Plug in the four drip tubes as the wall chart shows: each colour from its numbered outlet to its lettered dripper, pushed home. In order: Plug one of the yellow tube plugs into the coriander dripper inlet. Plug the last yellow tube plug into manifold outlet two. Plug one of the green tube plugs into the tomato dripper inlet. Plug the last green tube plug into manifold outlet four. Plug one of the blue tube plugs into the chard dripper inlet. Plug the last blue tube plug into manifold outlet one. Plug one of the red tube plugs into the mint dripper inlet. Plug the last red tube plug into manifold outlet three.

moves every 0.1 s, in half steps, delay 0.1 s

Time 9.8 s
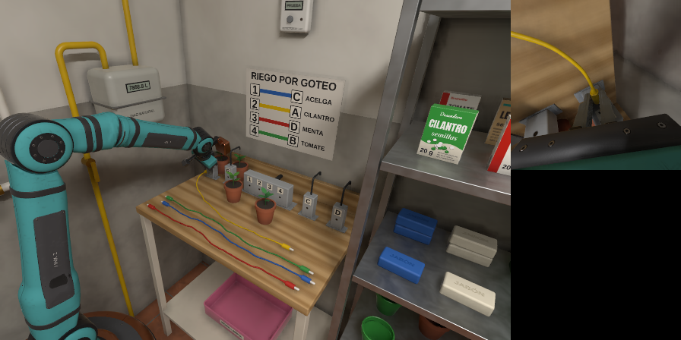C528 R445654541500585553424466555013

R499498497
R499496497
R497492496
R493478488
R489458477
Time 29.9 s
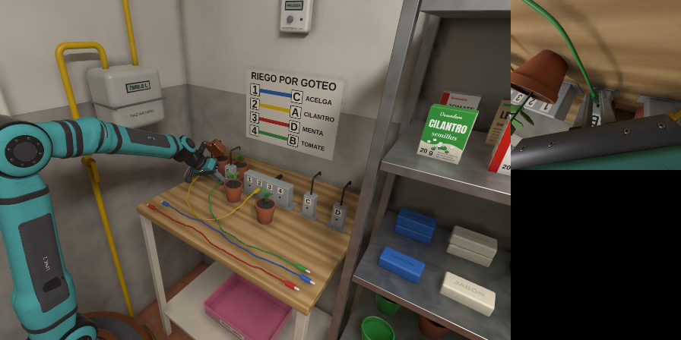C528 R465654520561575525426542553013

R508494506
R507496508
R506498510
R506496510
R508496511
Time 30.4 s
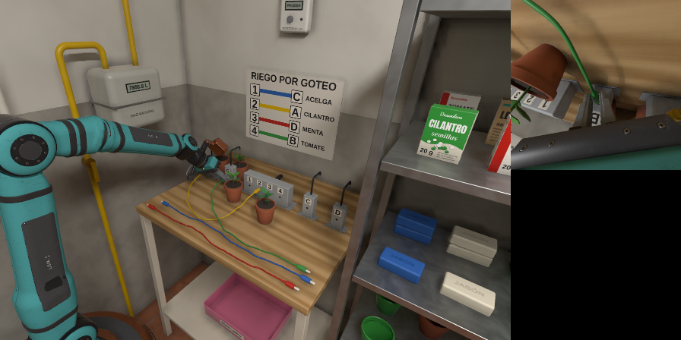C528 R466653521561575525426543553013

R510498511
R510498511
R508498511
R509498513
R509498513
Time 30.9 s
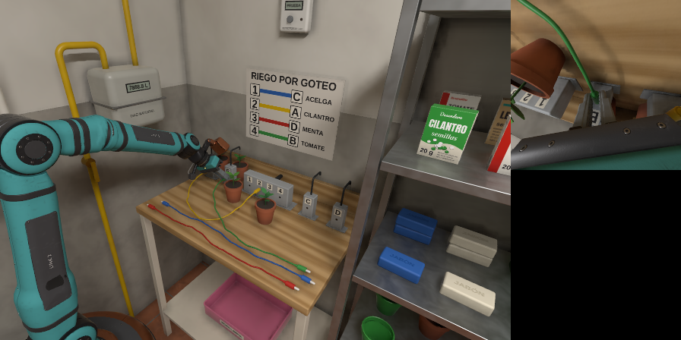C528 R468653523561575525426542553013

R508498511
R499498497
hold
R499496497
R499496497500500500500
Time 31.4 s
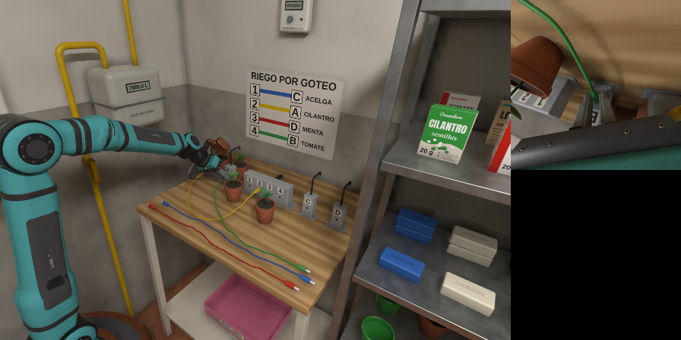C528 R468654524561575525426543553014

hold
hold
R499496497
R498496495
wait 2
R499496497
R501496498500502500515
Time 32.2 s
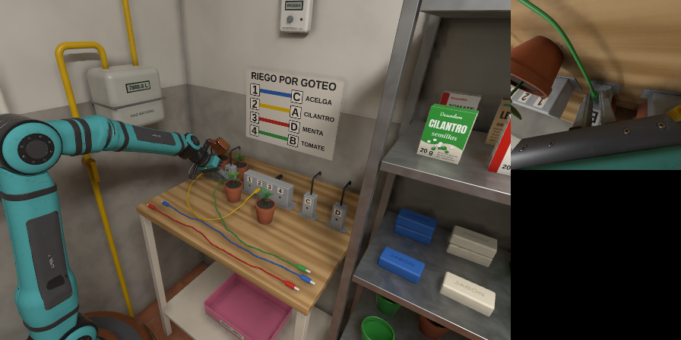C528 R468654524561575525426542553014

R500496500500502500513
hold
hold
R499498497
R498496495
R495494493
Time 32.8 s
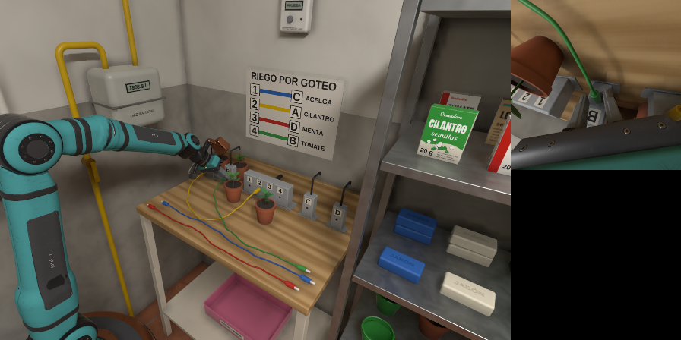C528 R468653524561575525427542553027

R488484483
R478472472
R465450448501506503500
R457432424502514505500
R459422396502524510500
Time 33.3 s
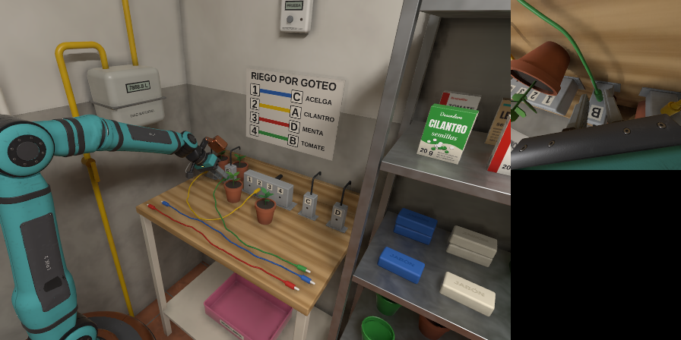C528 R465650520561575524427542554027

R472428378500534513500
R498446366500546518500
R521464364501552521500
R545480366503556521500
R561490369504556520500
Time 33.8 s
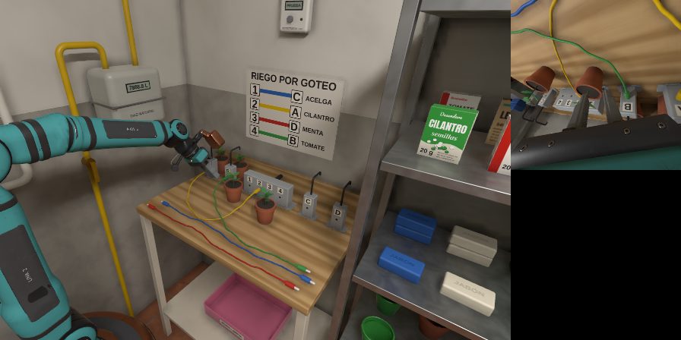C528 R461636494558581510440534572027

R572494375504556520500
R579496378507556519500
R582498382508556520500
R585500383509556518500
R589504390509554518500
